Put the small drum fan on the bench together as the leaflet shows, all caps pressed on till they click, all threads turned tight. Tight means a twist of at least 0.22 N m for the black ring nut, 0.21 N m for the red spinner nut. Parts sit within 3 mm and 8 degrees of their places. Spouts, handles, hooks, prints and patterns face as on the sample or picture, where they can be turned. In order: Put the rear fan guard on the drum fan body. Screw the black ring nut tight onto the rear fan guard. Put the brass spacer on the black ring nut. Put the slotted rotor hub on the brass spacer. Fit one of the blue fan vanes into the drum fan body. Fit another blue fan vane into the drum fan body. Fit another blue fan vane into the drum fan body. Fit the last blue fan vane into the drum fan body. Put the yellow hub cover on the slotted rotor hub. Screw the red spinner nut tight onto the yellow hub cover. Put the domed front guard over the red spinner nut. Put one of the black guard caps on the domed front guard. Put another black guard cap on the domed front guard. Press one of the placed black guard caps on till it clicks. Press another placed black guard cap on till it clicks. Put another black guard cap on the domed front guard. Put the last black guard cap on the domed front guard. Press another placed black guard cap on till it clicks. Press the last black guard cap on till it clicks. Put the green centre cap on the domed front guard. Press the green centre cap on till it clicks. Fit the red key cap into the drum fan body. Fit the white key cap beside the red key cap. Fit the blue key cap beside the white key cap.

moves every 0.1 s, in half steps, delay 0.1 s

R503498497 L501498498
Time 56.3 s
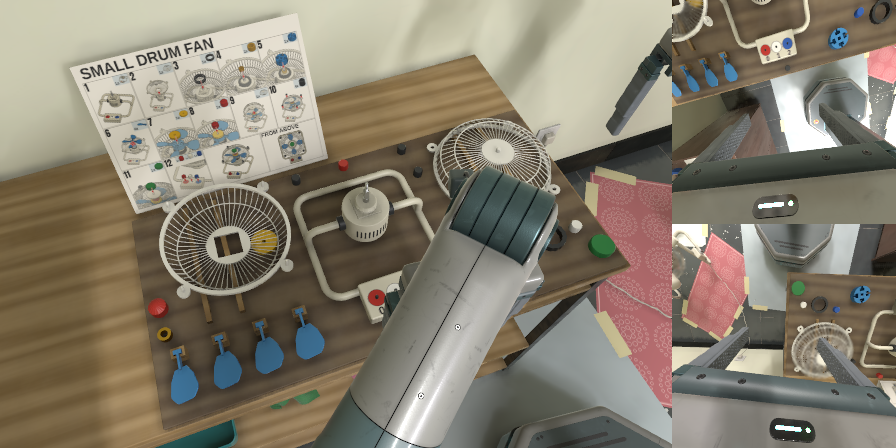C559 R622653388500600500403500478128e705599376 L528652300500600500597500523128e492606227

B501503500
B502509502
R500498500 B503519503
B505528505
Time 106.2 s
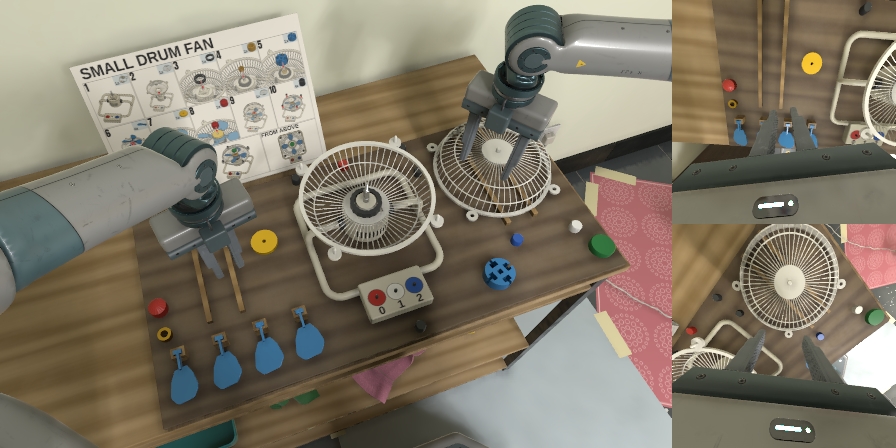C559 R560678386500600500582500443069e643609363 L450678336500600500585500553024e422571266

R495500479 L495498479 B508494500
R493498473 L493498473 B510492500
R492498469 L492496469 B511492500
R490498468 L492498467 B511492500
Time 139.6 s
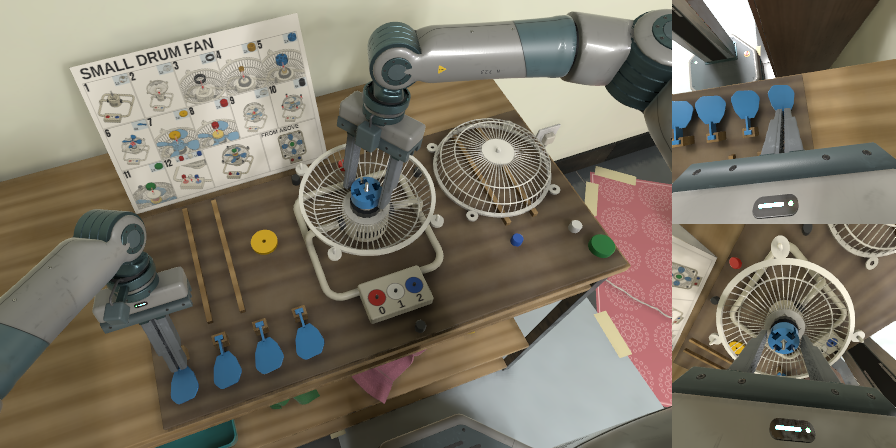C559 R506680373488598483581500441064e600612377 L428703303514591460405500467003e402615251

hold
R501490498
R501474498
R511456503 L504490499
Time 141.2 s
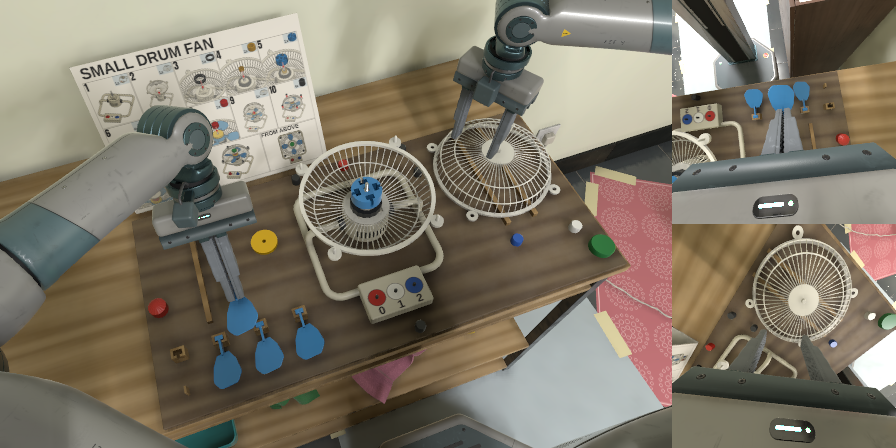C559 R563681402497600497577500436064e645610375 L460673327514590460406500467002e414599278

R582524537 L628452583e583468615
R551514522505502497500 L629462585e590474613
R525506510 L629472585e596486612
L631480587e604492610
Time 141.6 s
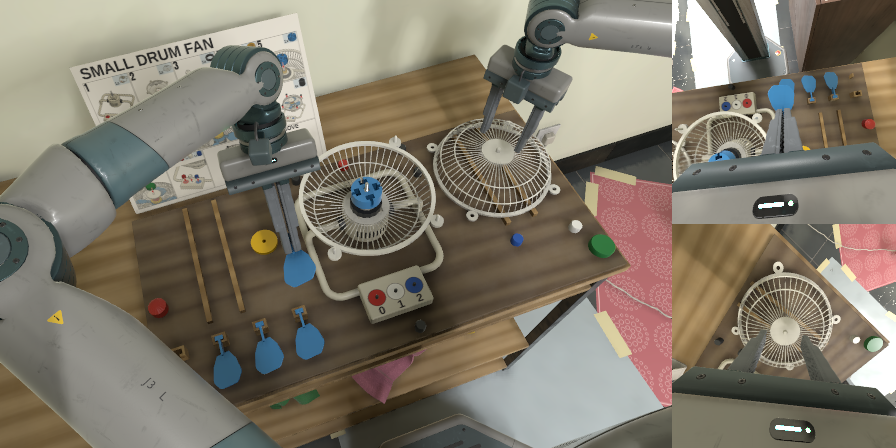C559 R574685408499600500576500435064e652612374 L479666341514590459406500467002e424594293

L631486587500500500500e614498608
L626496584e616506599
R500498498 L618510578e611518588
L589526558e585526567
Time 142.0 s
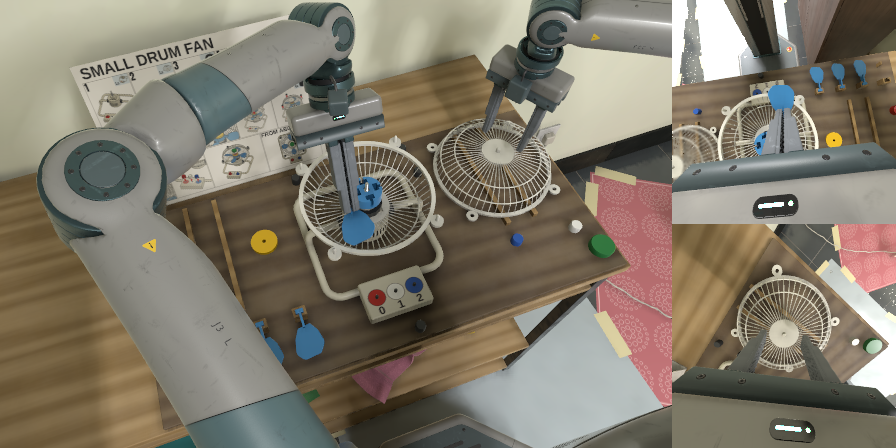C559 R574685408500600500576500435064e653611374 L502664357513590459406499467002e443593312

L551540532e550530541
L517538512501498498500e517526518
L500524500
hold
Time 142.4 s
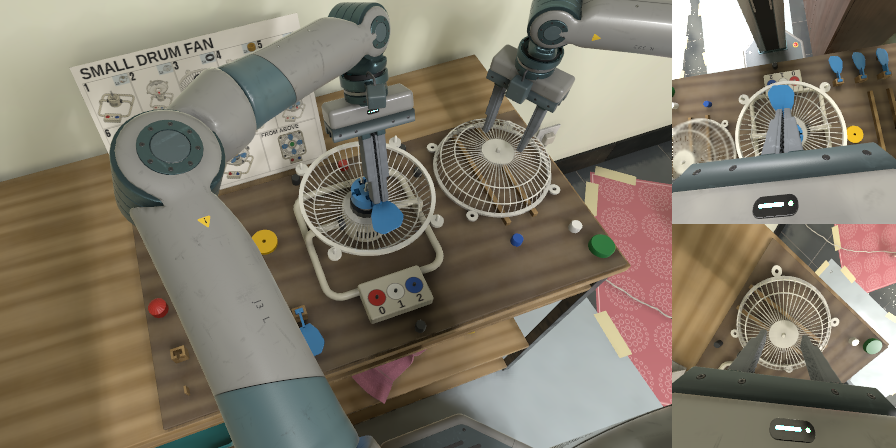C559 R575685408500600500576500435064e653612374 L511670363514590459406500467002e454597321

hold
hold
hold
hold
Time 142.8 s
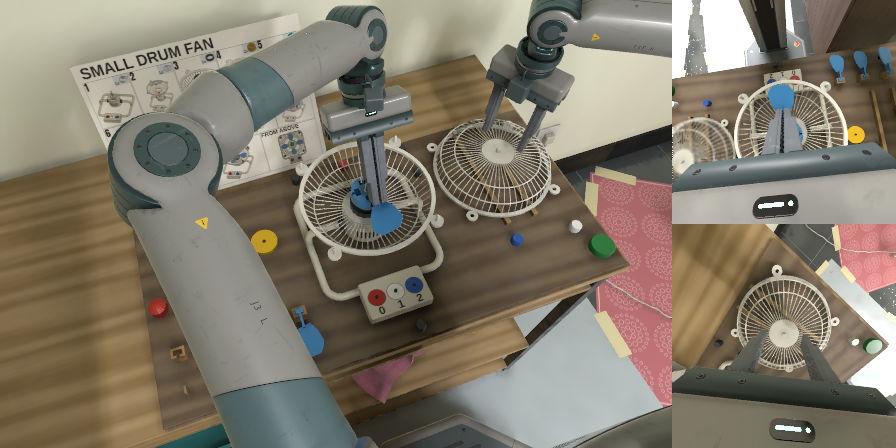C559 R575685408500600500576501435064e653612374 L511671363515590459406500467002e453597321

R497498497 L497500497
R495498497 L495500495
hold
hold
hold
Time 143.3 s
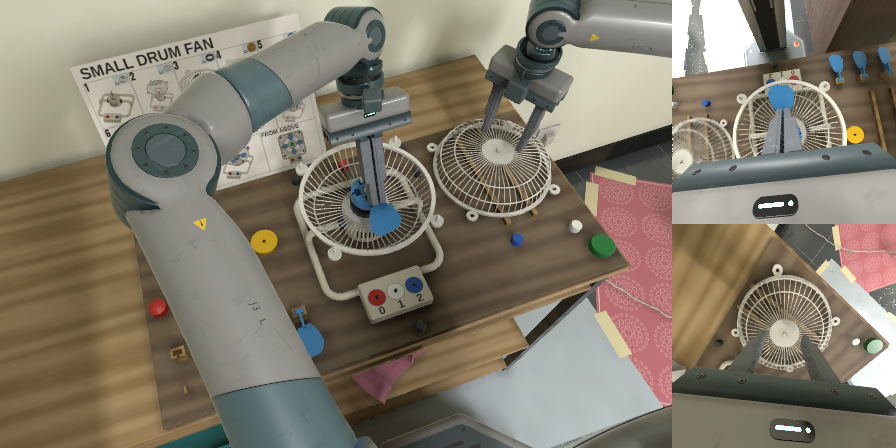C559 R574685408500600500576500435064e652612374 L510671363515590459406500467002e453597321

hold
L498502499504502501500
L495508497507502502500
L495512497
L497514497
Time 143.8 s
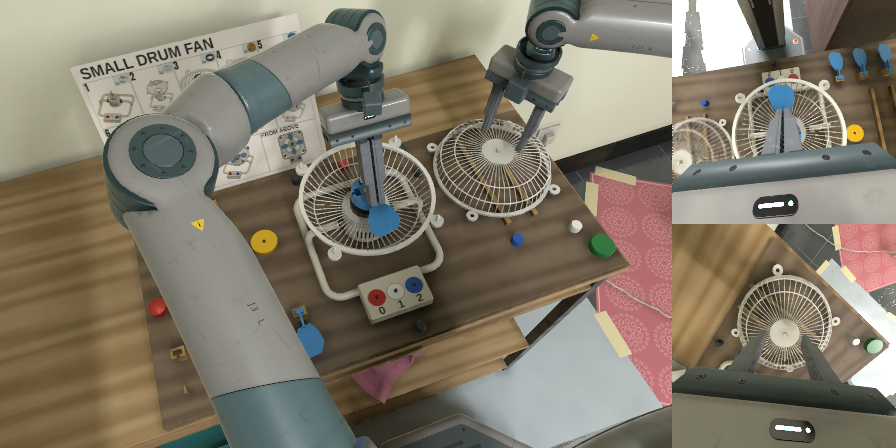C559 R574685408500600500576500435064e652612374 L510672363513591461405500467002e452597320

L500512498
L500506498
hold
hold
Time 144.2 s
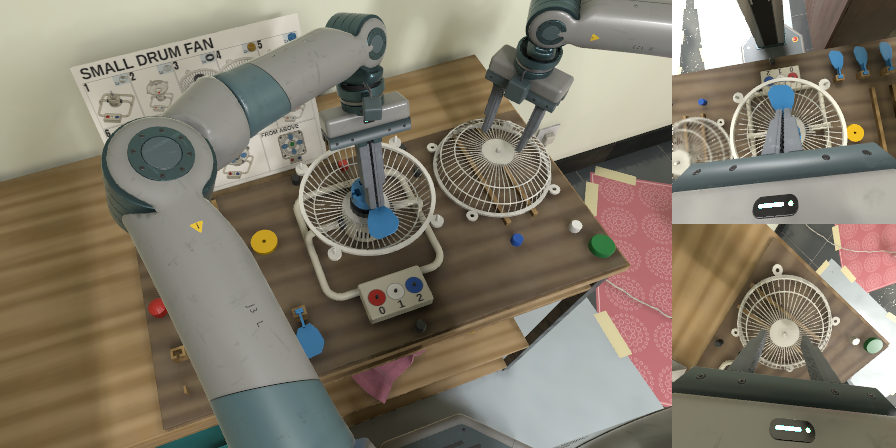C559 R574685408500600500576501435064e652612374 L510673363513591462405500467002e452598320

L500494498
L500486498
hold
hold
L499494496
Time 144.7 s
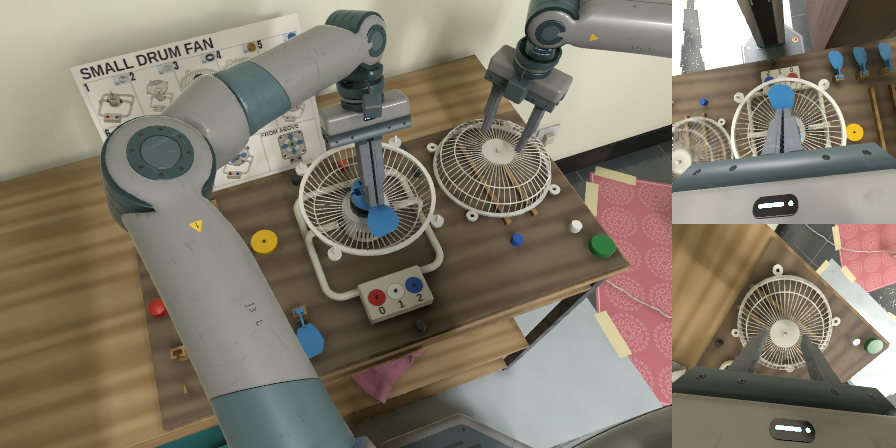C559 R574685408500600500576500435064e652612374 L510672363513591461405500467002e452597320

hold
hold
L500500498
L500504498
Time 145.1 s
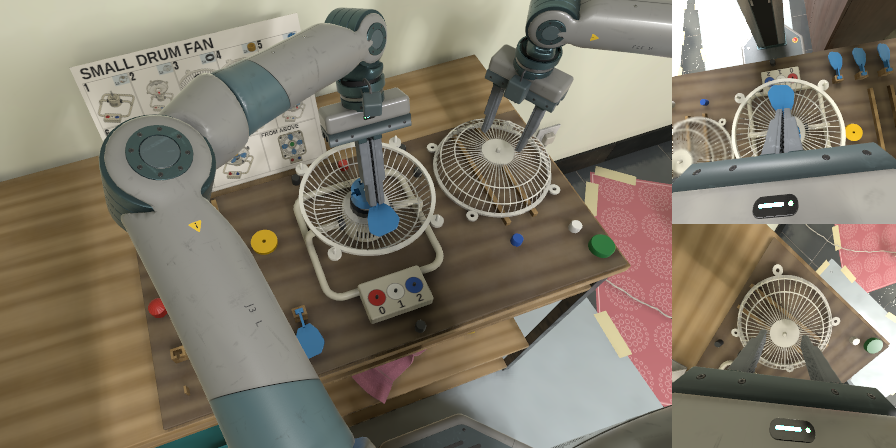C559 R574685408500600500576501435064e652612374 L510671363513591461405500467002e452597320

L501510498
L500514498
hold
L499504496
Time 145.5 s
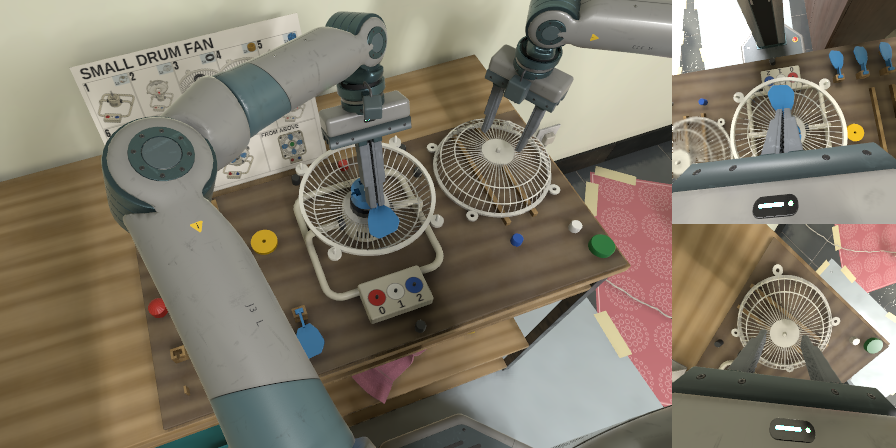C559 R574685408500600500576501435064e652612374 L510674363513591461405500467002e452598320

hold
hold
hold
L500504498
L500510498
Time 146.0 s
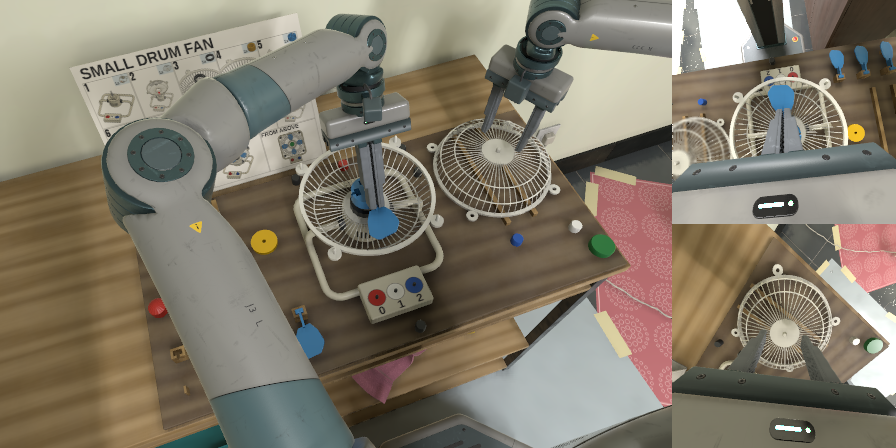C559 R574685408500600500576501435064e652612374 L510674363513591462405500467002e452598320

L500516498e503508503
L500516498
hold
hold
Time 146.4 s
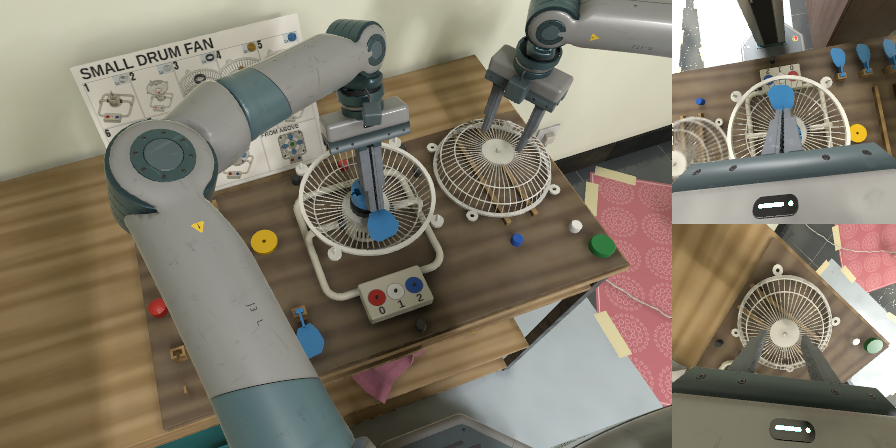C559 R574685408500600500576500435064e652611374 L510676363513591461405500467002e452599321

hold
hold
L499498496500498500513
hold
hold
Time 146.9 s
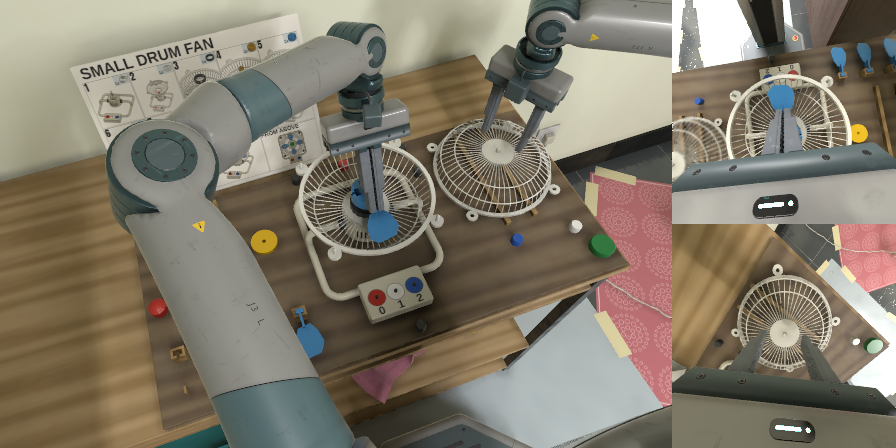C559 R574685408500600500576500435064e652611374 L510677363513591461406500467004e452599321

hold
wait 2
L500490498
L500476498
L486460487
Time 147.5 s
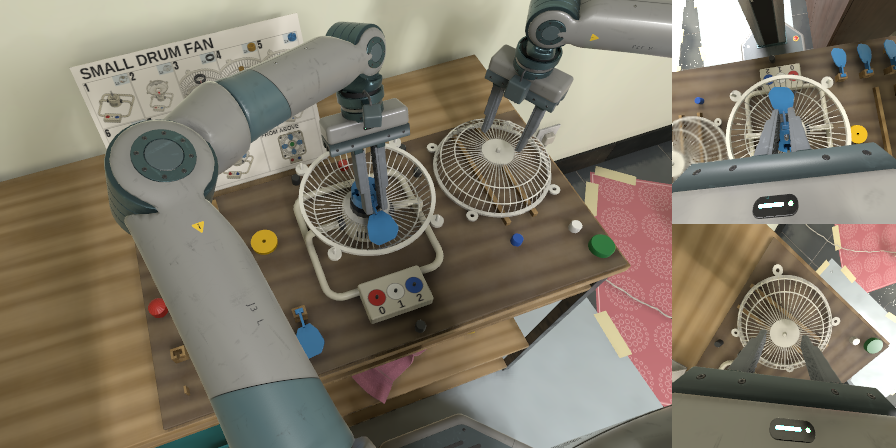C559 R574685408500600500576500435064e652611374 L510677363513591461406500467015e452599321

L463452468e468474471
L433458445e438474450
L404474423e415482431
L387492411e399498416
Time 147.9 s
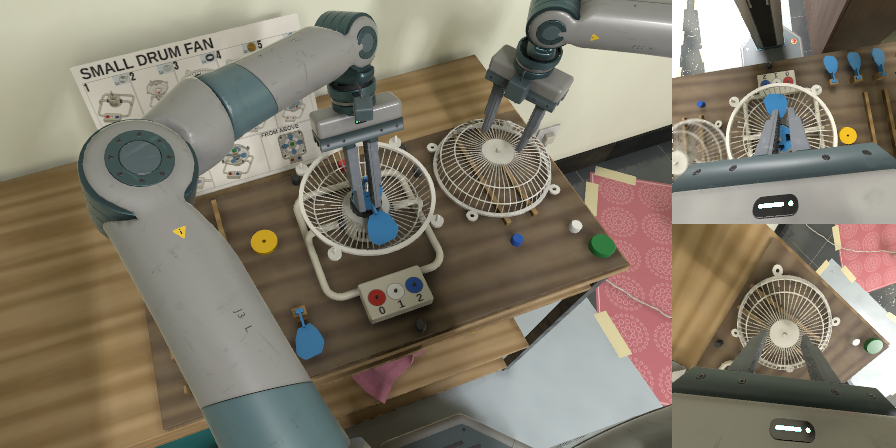C559 R574685408500600500576501435064e652612374 L505670359513591462406500467015e446595316

L381506404e399504408
L381518404498502499500e404514406
L383530404e410522403
L386540407e416532404
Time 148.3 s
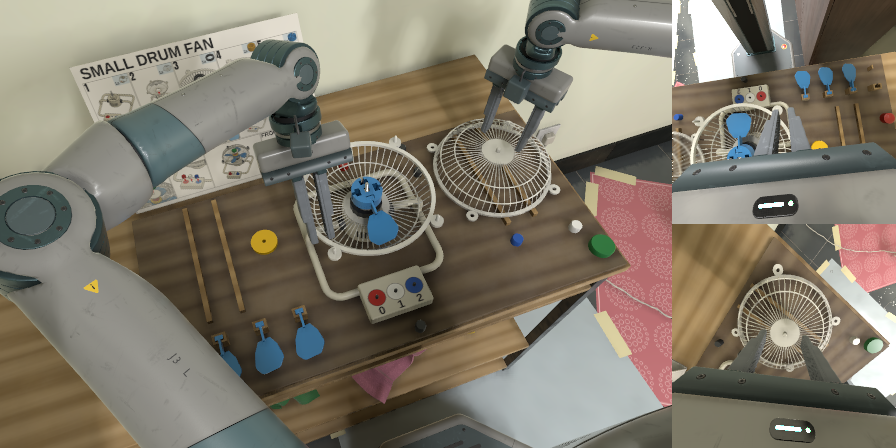C559 R574685408500600500576500435064e652611374 L485670343514591462406500467015e428594299

L388546408498500500500e424536404
L391554410e430542402
L391560412e439546404
L399562416e445548404
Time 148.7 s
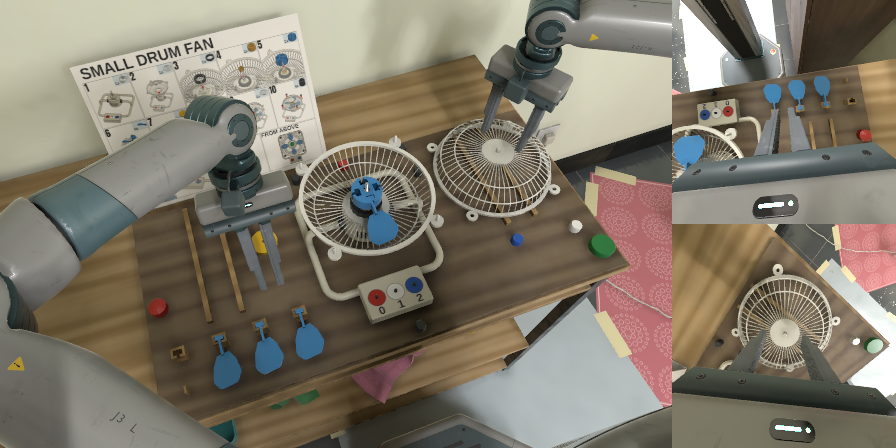C559 R574685408500600500576500435064e652611374 L466678326514591461406501467015e414600280

L406560422e455544412
L424550435e467534428
L443538453e479526450
L466522471e489516472
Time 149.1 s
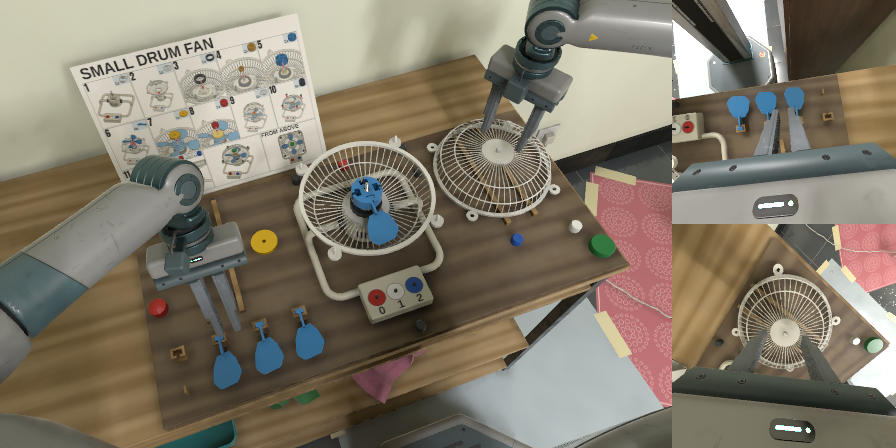C559 R574685408500600500576500435064e652611374 L449689312514591461406501467015e406608263

L484510485e496508491
R502498500 Le500500502
hold
hold
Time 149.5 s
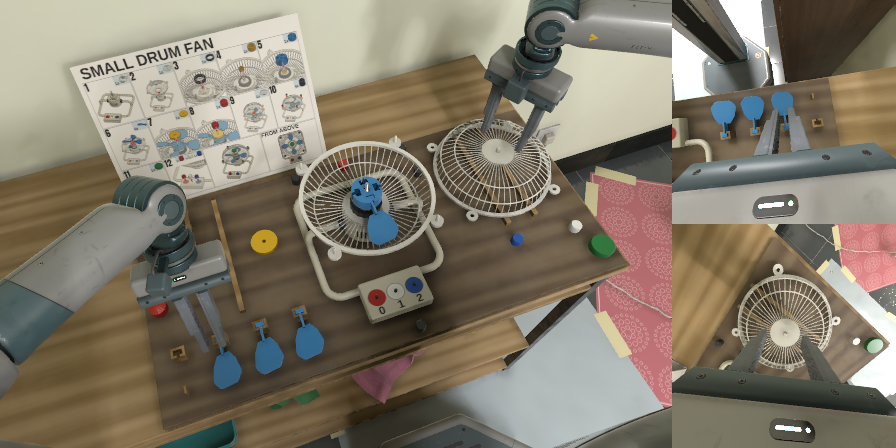C559 R574685408500600500576500435064e652611374 L444692309514591461406500467015e404610258

hold
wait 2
L504498499
L506498500
hold
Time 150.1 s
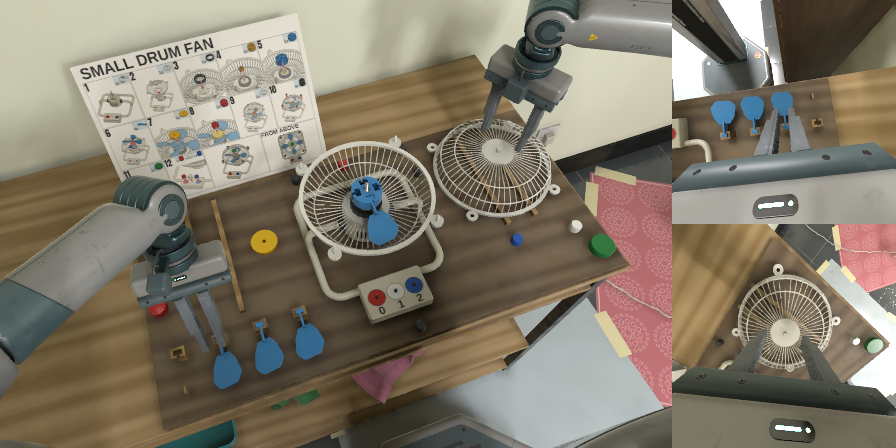C559 R574685408500600500576500435064e652611374 L444692309514591461406500467015e404609258

hold
hold
hold
L500512500
L500526500498500500500
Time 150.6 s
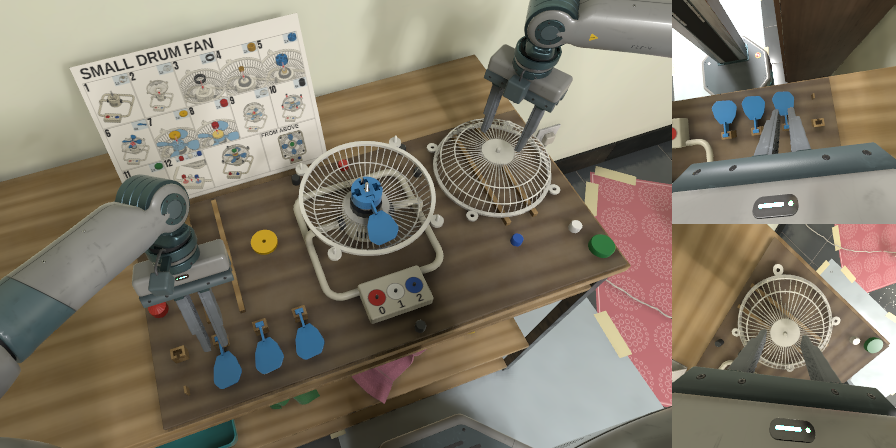C559 R574685408500600500576500435064e652611374 L445692309514591461406500467015e404609259

L500542500
L500550502
L502546500
L502536500
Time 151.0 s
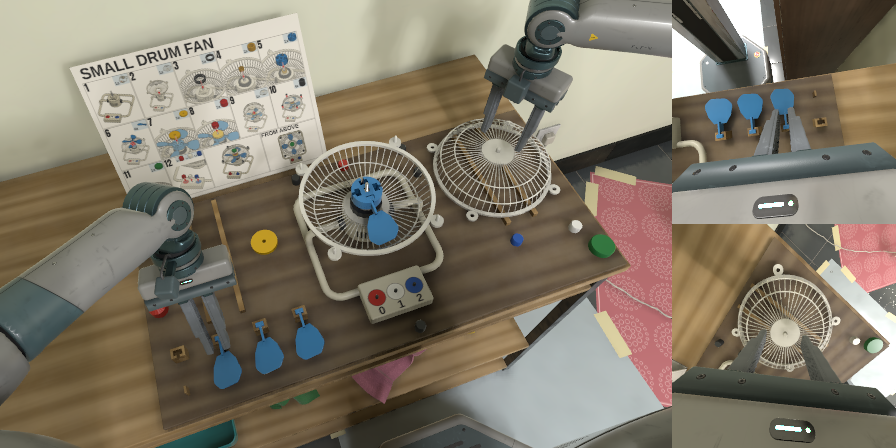C559 R574685408500600500576500435064e652611374 L445698309514590460406500467015e404612261

L501522498
hold
hold
hold
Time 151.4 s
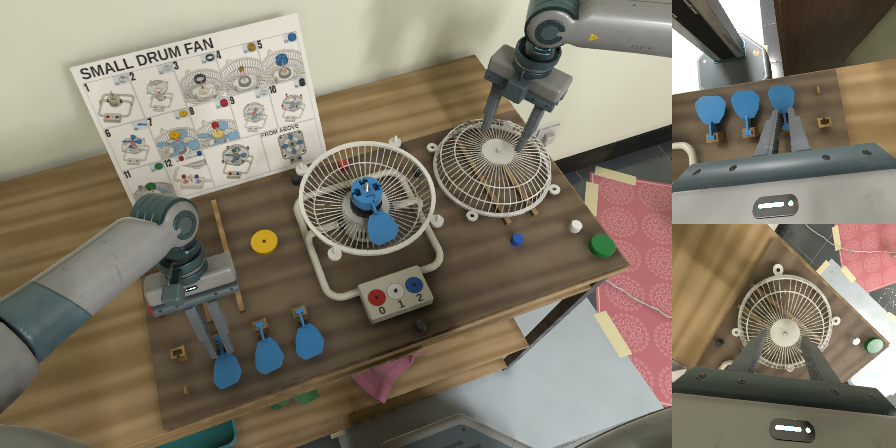C559 R574685408500600500576500435064e652611374 L445703309514590460406500467015e404615262

L501498498500500500484
hold
hold
hold
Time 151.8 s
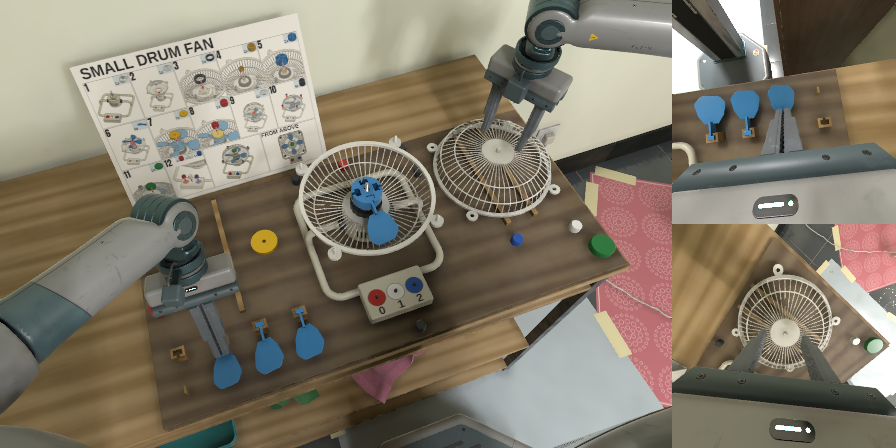C559 R574685408500600500576500435064e652611374 L445703309514590460406500467003e404615262

L502498500
hold
L502496500
L502484500
L502472500e502482501
L504458499
L509446504502496500500
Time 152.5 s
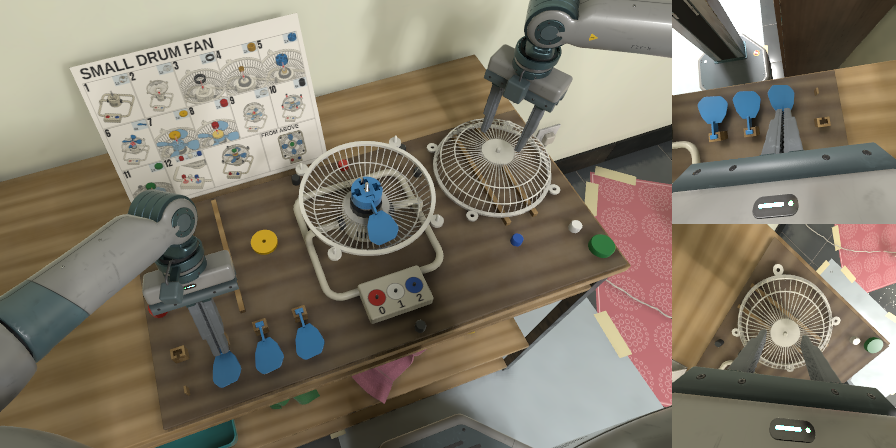C559 R574685408500600500576500435064e652611374 L445701309514591460406500467003e404614262

L526430520503484503500
L545416540505472505500
L568406559508458508500e522450538
L584402572508450508500e525442541
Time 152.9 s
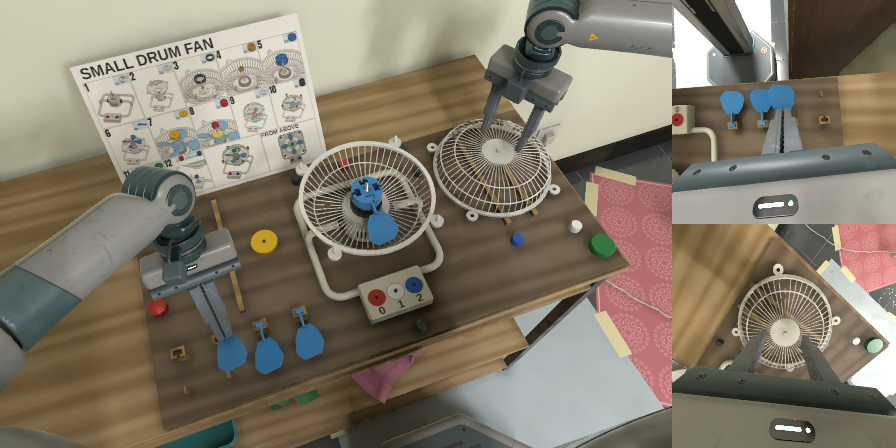C559 R574684408500600500576500435064e652612374 L449689314516592464410499457003e405609262

L592402580510444508500e531440548
L597404583510440506500e535440551
L599410584509438504500e540442554
L602414588506438500500e545442557
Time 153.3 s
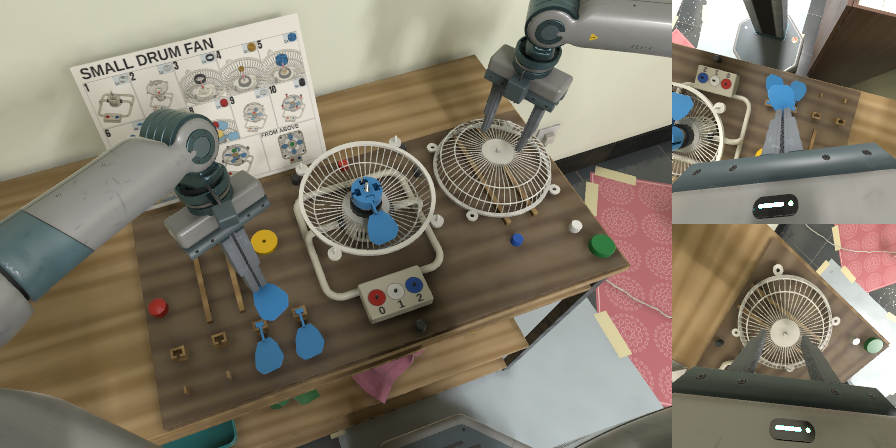C559 R574685408500600500576500435064e652611374 L465672328522594475429497429002e410598269

L605424591506436499500e548448560
L608434595505436497500e553452565
L613448597505436497500e558456568
L616460601505436495500e563460571
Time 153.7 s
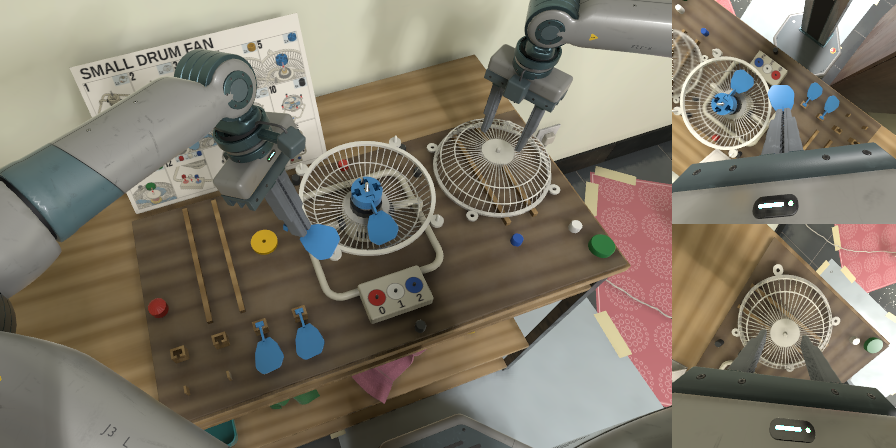C559 R574685408500600500576500435064e652611374 L483659345529595488461500408002e418588279

L619476604504436491500e568468574
L619490604501436489500e570478575
L617504605500436485500e570488575
L611520598500436485500e567496572
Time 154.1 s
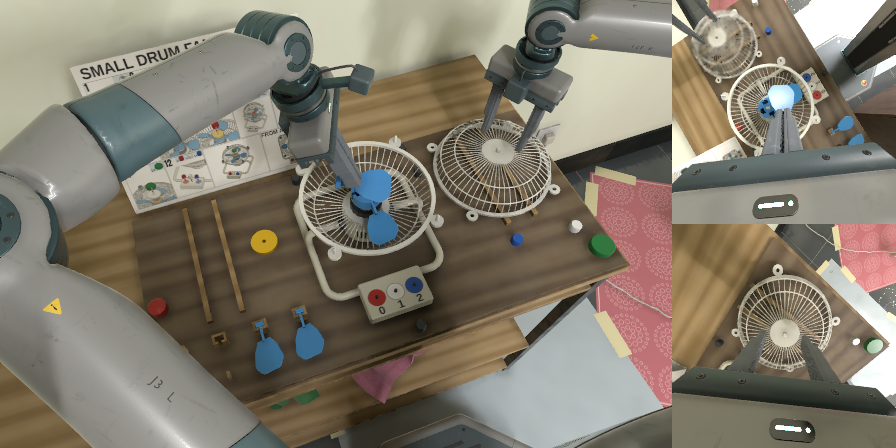C559 R574685408500600500576500435064e652611374 L503655364535594501499502400002e430581292

L582552572500444485500e545512555
L548580542501456487500e519528536
L518584514500474490500e501536522
L502566501
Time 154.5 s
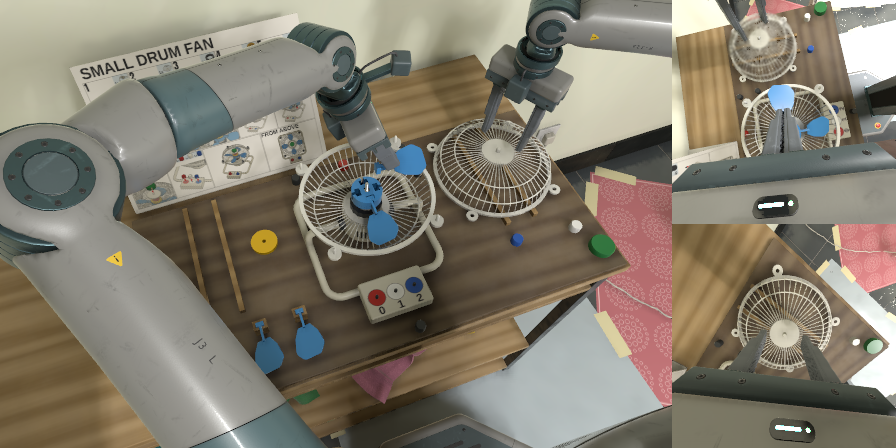C559 R574685408500600500576501435064e652611374 L517665377540591513531500405002e439581303

L497538497
hold
L500502498502500501500
hold
